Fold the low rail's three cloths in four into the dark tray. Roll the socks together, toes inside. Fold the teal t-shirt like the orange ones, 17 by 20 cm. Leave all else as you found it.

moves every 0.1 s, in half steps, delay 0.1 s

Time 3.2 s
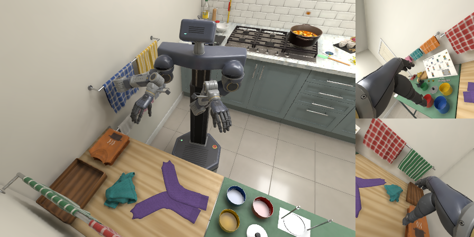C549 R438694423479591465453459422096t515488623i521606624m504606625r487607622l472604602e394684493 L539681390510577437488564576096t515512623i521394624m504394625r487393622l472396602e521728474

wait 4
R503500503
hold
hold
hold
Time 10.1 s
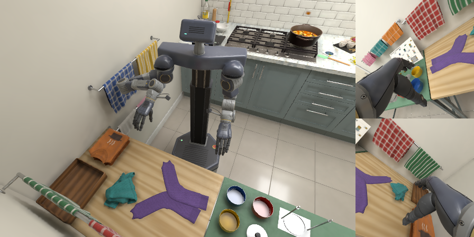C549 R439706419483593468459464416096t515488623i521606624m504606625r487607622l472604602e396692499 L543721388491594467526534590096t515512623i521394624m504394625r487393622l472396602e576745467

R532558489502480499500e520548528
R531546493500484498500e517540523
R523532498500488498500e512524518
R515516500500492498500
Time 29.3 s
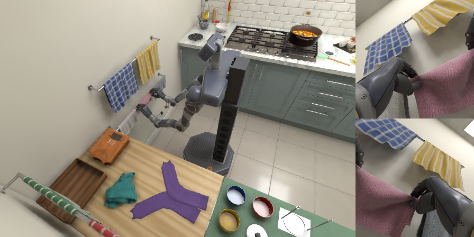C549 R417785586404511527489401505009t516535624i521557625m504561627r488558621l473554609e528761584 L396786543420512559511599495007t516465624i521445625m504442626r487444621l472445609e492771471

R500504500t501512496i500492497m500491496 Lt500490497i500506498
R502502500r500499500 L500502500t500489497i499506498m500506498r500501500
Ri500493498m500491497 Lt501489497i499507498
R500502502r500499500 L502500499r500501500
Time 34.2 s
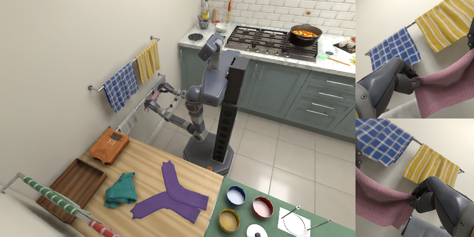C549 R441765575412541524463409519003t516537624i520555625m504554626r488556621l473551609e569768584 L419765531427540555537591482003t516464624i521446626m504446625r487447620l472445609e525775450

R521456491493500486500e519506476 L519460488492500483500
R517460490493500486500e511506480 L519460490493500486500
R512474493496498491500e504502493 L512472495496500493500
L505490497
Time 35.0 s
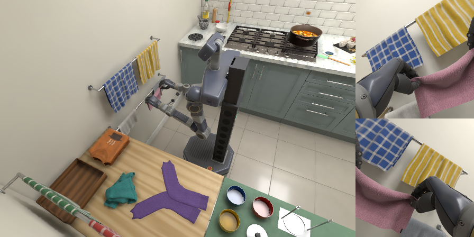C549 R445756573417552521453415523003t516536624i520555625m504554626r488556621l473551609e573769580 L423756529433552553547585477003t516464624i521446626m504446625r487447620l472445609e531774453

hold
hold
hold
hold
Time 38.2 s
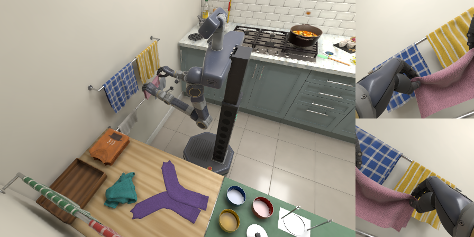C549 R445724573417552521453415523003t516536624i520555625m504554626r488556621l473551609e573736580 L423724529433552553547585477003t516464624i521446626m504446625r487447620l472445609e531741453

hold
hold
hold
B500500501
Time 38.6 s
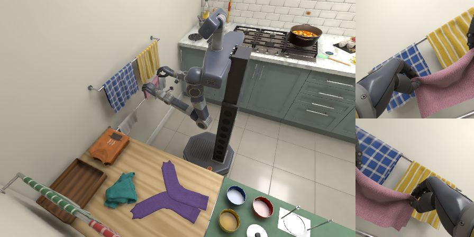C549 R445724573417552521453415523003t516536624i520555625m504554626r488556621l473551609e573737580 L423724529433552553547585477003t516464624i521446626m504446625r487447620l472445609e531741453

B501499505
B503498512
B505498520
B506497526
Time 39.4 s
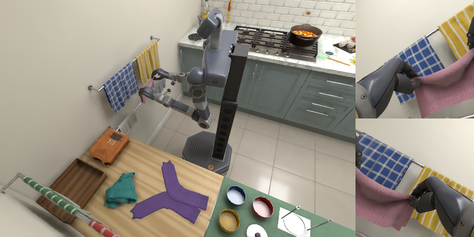C549 R433724561415552510450415517003t516536624i520555625m504554626r488556621l473551609e560737584 L417724515426552543550585483003t516464624i521446626m504446625r487447620l472445609e533741454

B513494555
B514493560
B515493565
B516493569
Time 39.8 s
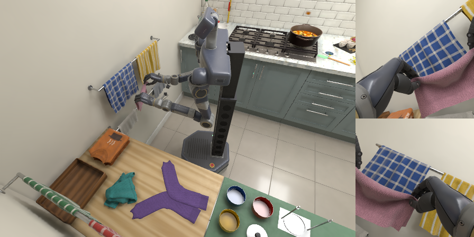C549 R418724543415552495448415508003t516536624i520555625m504554625r488556621l473551609e541737589 L411724495420552529552585492003t516464624i521446626m504446625r487447620l472445609e536741455

B516493572
B517493575
B518492578
B519492580
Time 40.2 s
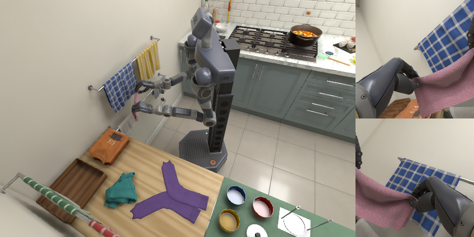C549 R406724517418552475448415496003t517536624i520555625m504554625r488556621l473551609e516737589 L410724468415552510552585504002t516463624i521446626m504446625r487447620l472445609e541741458

B519492581
B519492581
B519491582
B519491582
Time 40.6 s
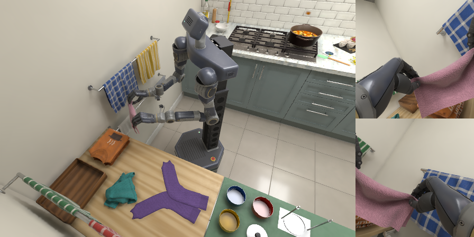C549 R399724485427552455450415483003t517536624i520555625m504554625r488556621l473551609e487737583 L415724439415552489550585517002t516463624i521446626m504446625r487447620l472445609e544741462

B519492581
B519492579
B518492578
B517493575
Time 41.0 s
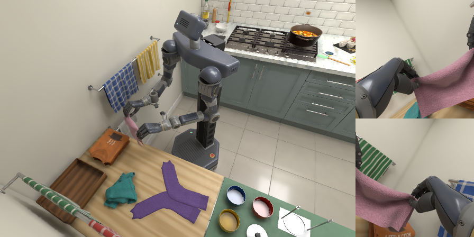C549 R400724453440552439456415471003t518536624i520555625m504553625r488556621l473551609e461737570 L427724413421552468544585529002t515463624i521446626m504446625r487447620l472445609e546741467

B517493572
B516493568
B515493564
B514494560
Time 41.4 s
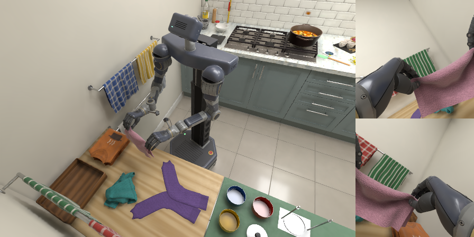C549 R408724426455552427464415462003t518536624i520555625m504553625r488556621l473551609e441737553 L443724393430552451536585538002t515463624i521446626m504446625r487447620l472445609e548741472

B512494555
B511495550
B510495544
Rm500495498 B509496538
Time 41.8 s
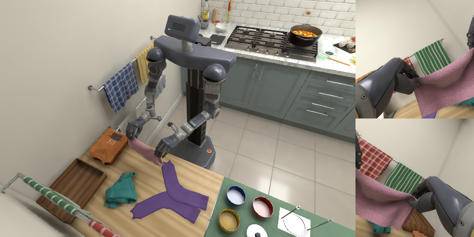C549 R418724407468552421470415456002t518536624i520555625m504553625r488556621l473551609e429737537 L458724380439552440530585543002t515463624i521446626m504446625r487447620l472445609e548741476

B507496532
B506497526
Rt499516494i500490497 B504498519
B503499512
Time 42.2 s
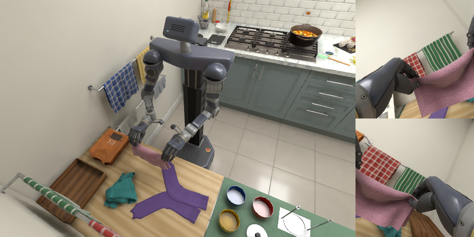C549 R424724397476552418475415454002t518536624i520555625m504553625r488556621l473551609e423737527 L467724374445552435525585546002t515463624i521446626m504446625r487447620l472445609e547741478

hold
Rm501495498
Rt499517494
hold
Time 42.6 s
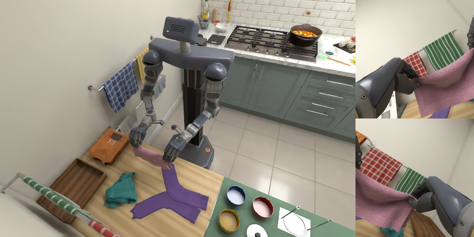C549 R425724396477552418475415453002t518536624i521554626m504552625r488556621l473551609e422737524 L468724373446552434525585546002t515463624i521446626m504446625r487447620l472445609e547741479

Rm500495498
Ri500490496
hold
Ri499490496
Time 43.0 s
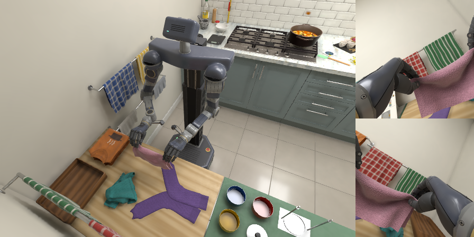C549 R425724396477552418475415453002t519536624i521554625m504552625r488556621l473551609e422737524 L468724373446552434525585546002t515463624i521446626m504446625r487447620l472445609e547741479

hold
hold
hold
hold
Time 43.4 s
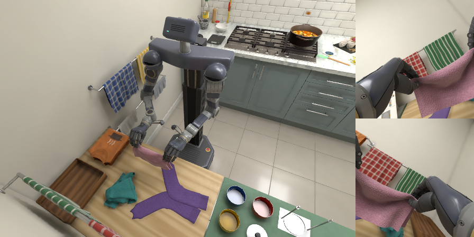C549 R425724396477552418475415453002t518536624i521554625m504552625r488556621l473551609e422737524 L468724373446552434525585546002t515463624i521446626m504446625r487447620l472445609e547741479

hold
hold
Le508500492
hold
Le511502490
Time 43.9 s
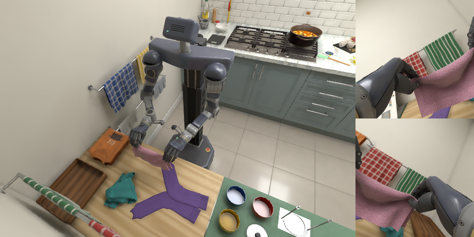C549 R425724396477552418475415453002t518536624i521554625m504552625r488556621l473551609e422737524 L469724373446552434525585546002t515463624i521446626m504446625r487447620l472445609e548741478

hold
Le511500490
hold
Le509500490
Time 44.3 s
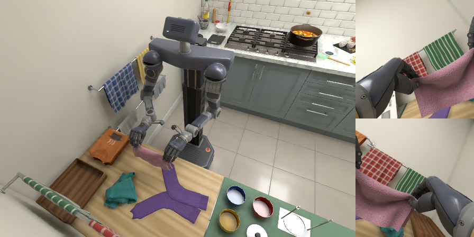C549 R425724396477552418475415453002t518536624i521554625m504552625r488556621l473551609e422737524 L469724373446552434525585546002t515463624i521446626m504446625r487447620l472445609e550742476

R486508505505500497500 L486510505505500497500
R465522510512500495500 L466522510512500495500
R451530512514498493500 L458528510514498493500
R449530512515498491500 L453530513515498491500
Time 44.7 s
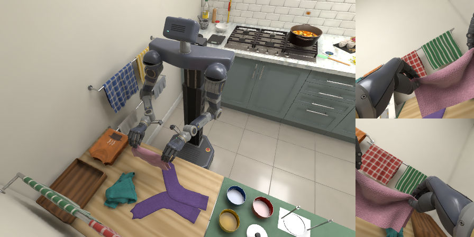C549 R422726397478556420474418450002t518536624i521554625m504552625r488556621l473551609e419735525 L465726374447556436526583550002t515463624i521446626m504446625r487447620l472445609e550742474

R451530512517500492500 L453528515515498491500
R455530513516498494500 L455530515517498492500
R453530513516498494500 L455530513517498492500
R451530512517500492500 L455530513517500492500
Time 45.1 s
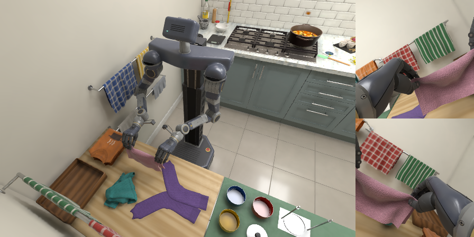C549 R411734399483566427470426440002t518536624i521554625m504552625r488556621l473551609e409729529 L454734377452566443531574560002t515464624i521447626m504446625r487447620l472445609e547743467

R451528512515500491500 L455530513517500492500
R451530512514500493500m500495498 L455532513514498493500t502483494
R452530510516500494500 L456530511514498493500
R454530511517498492500 L456530511517500492500
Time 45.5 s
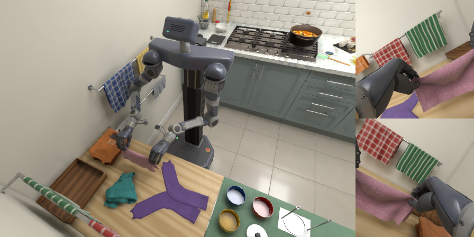C549 R399741402487575435466435432002t518536624i521554625m504552625r488556621l473551609e399720530 L444741380456575451534565568002t515464624i521447625m504446625r487447620l472445609e543743458

R468528511512498495500e468464498 L470528511512500495500i499510496m501506498
R490526508e498496501 L492528508
R504526507e516518504 L504526507
R508526508e521522505 L507526506
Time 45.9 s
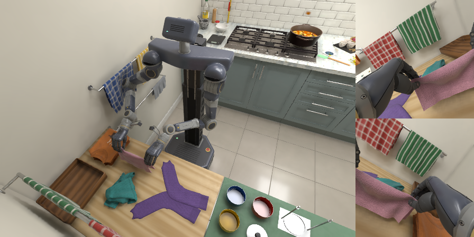C549 R392748404491581442464443426002t518536624i521554625m504552625r488556621l473551609e393714531 L437748382460581457536558573002t515464624i520447625m504447625r487447620l472445609e539743452

R510522511 L508524510
R510520517 L510520517
R511518521 L513518522
R513516522 L513516524
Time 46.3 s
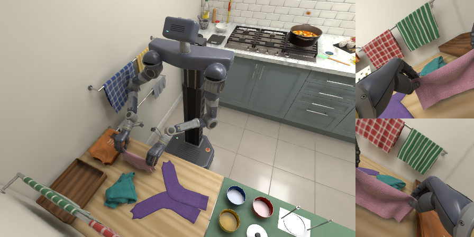C549 R394754407490581442464443426002t518536624i521554625m504552625r488556621l473551609e398718533 L439754384459580457536558573002t515464624i520447625m504447625r487447620l472445609e541743455

R513516522 L513516524
R513518520 L513518522
R513518522 L513518522
R513518522 L511518521
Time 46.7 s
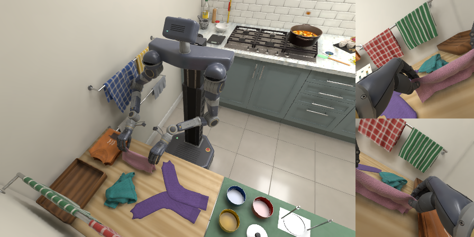C549 R396758411490581442464442427002t518536624i521554625m504552625r488556621l473551609e405722538 L441758389459580457536558573002t515464624i520447625m504447625r487447620l472445609e544743460

R513516522 L511516521
R513516522 L513518522
R513516522 L513518522
R513518522e527506517 L513518522
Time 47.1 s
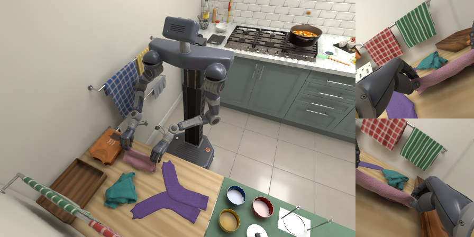C549 R398762416490581442464442427002t518536624i521554625m504552625r488556621l473551609e412725543 L443762394459580457536558573002t515464624i520447625m504447625r487447620l472445609e547743464

R511518521e519502515 L513518520
R511518521e505494514 L513518522
R513518522e488484514 L511518521
R513518522e482480512 L511518521
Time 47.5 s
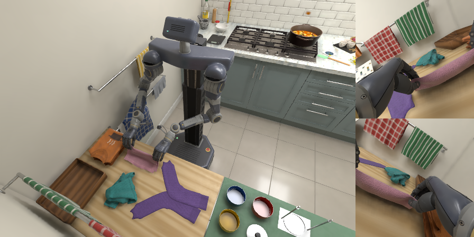C549 R401766421490581442464442427002t518536624i521554625m504552625r488556621l473551609e417725546 L446766399459580457536558573002t515464624i520447625m504447625r487447620l472445609e550743468

R513518522e483482510 L511518521
R513518522e483484510 L513518522
R511514521e485484509 L512514519
R510508517e488486507 L510508517
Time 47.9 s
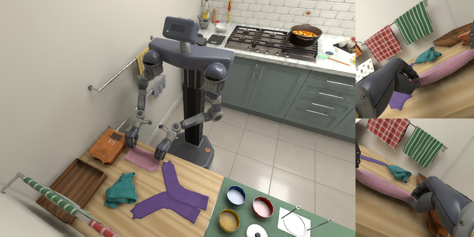C549 R403770425490581442464442426002t518536624i521554625m504552625r488556621l473551609e413722549 L448770403459580457536558573002t515464624i520447625m504447625r487447620l472445609e553742471

R508506517e488488505 L510508517
R511506515e486488505 L508506517
R509506515e487486503 L509506515
R509506515e487486503 L511506515e512496503
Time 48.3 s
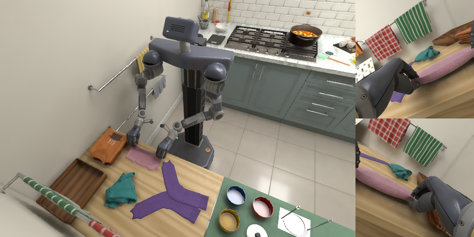C549 R405772429490581442464443426002t518536624i521554625m504552625r488556621l473551609e411719551 L450772407459580457536558573002t515464624i520447625m504447625r487447620l472445609e555742473

R510506517e485486502 L510506517
R510506517e483486502 L508506517
R507504512e490490499 L508504510
hold
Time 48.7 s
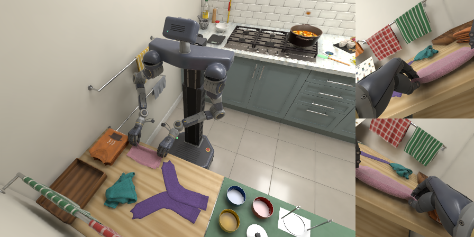C549 R407774432490581442464443426002t518536624i521554625m504552625r488556621l473551609e407716551 L451774410459580457536558573002t515464624i520447625m504447625r487447620l472445609e557741474

hold
hold
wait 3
L504500501
hold
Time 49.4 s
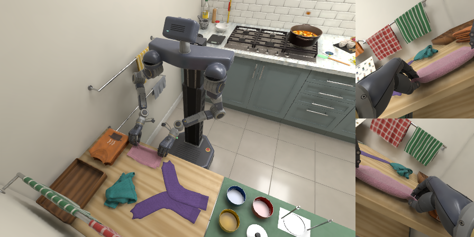C549 R407774433490581442464443426002t518536624i521554625m504552625r488556621l473551609e407715551 L452774411459580457536558573002t515464624i520447625m504447625r487447620l472445609e557741475

hold
R502498500e493496496 L502496499
R500496500t498513496i500495498m500499499r500503501l498503501e485492494 Lt501488496i500505498m500501499r500496501l500496501
R502496500t497498499i500508500m500512500r500511501l496514502e481490493 L502496500t501503499i501491500m499489500r500486502l498488502
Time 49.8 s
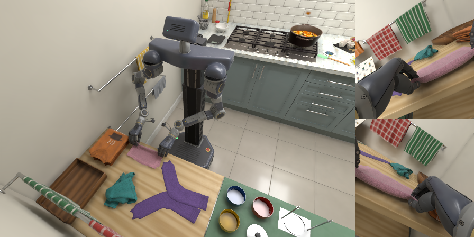C549 R407774433491581442464443426002t518536624i521554625m504552625r488556621l473551609e406715551 L452774410459580457536558573003t515464624i520447625m504447625r487446620l472445609e557741475

R502494500t497484500i500521501m500521501r500516501l499525500e483490494 L502496500t500516500i501483500m500483500r500482501l499480501
Rt497480500i500518500m501523500r500518500l501522499e483490494 L502496500t500520500i500479500m500479500r500481500l500481500
R502494500t499483500i500516499m500514499r500511500e484490492 L502494500t500517501i500483500l501488499
Rt500492500i500507499m500506499r500506500l501507499e484490492 Lt500508500i500491500l501494499
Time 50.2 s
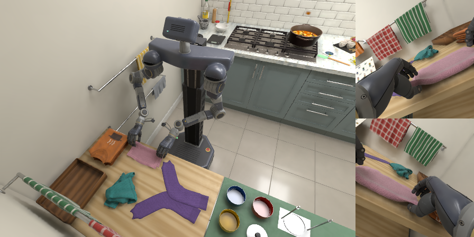C549 R407773433491581442464443426038t515520624i521572626m504574626r487575622l472575610e403712549 L452774410459580457536558573038t515480624i521428625m504427625r487426622l472424610e557741475

R501496502t500498500e484488492 L503496503t500502500r500498500
R501496502e484488492 L503496503m500499500
R502494500e484490490 L502494500
Re487492493
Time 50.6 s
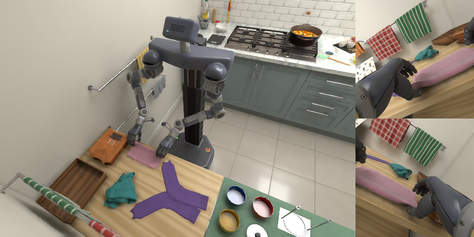C549 R407773433491581442464443426046t515516624i521578625m504577625r487578622l472580609e399710547 L452773411459580457536558573047t515484624i521422625m504422625r487422622l472420609e557741475

R502496500 L502496500
R502496500e495496497 L502496500
R502494500e494496499 L502494500502500499500
R502490500500500498500e496494501 L502490500
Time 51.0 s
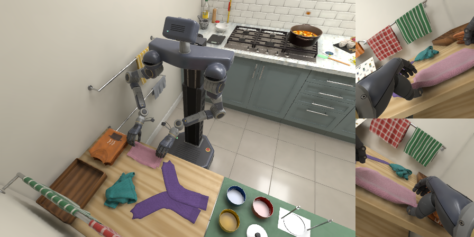C549 R406772433491581442464443426046t515516624i521578625m504577625r487578622l472580609e397709546 L452772410460581457536557574047t515484624i521422625m504422625r487422622l472420609e557741475

R502484500502502499500 L501486502502502499500
R502482500504502499500 L501484502504502499500
R500482500505500497500 L502482499504500499500
R497468495507500496500 L500466492507498498500
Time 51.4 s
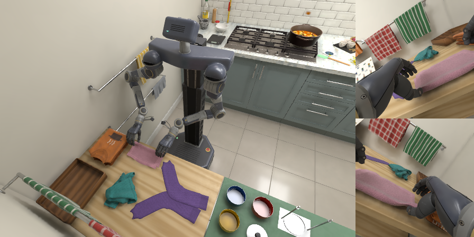C549 R406769433491582444463445425046t515516624i521578625m504577625r487578622l472580609e396707546 L452769411460582460537555575047t515484624i521422625m504422625r487422622l472420609e557741475

R492452490509500496500 L500452485510498494500
R493446488509498496500 L498446483510500494500
R493446488510500494500 L498446485510502494500
R500496500500500500500 L503510503498500501500
